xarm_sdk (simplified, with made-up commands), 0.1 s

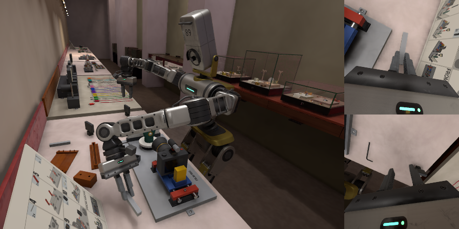R 381 -299 1007, 0 0 -100, 69 -73 0, 40. L 543 362 890, -14 54 -83, 97 25 0, 12. Base. Camera 640 805 1354, -43 -82 -38, -89 44 7
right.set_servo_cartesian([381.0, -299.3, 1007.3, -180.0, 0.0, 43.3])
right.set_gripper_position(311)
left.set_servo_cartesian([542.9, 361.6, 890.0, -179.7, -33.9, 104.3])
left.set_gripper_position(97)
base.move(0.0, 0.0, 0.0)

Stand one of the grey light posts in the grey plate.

right.set_servo_cartesian([380.9, -299.2, 1007.4, -180.0, 0.0, 43.3])
left.set_servo_cartesian([531.7, 327.8, 924.3, -179.6, -20.6, 95.7])
left.set_gripper_position(0)
